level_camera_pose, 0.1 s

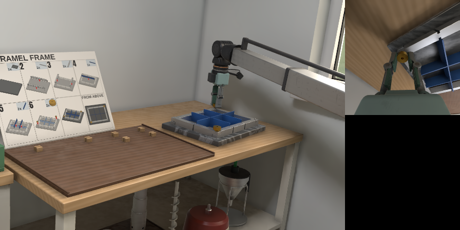R 227 451 1928, 0 100 1, 38 1 -93, 26. Base. Camera 521, 2 26 97, 100 -9 0
R557613732500600501538501407026 B500500500

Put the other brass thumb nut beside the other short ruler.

R557613732500600501476501403000
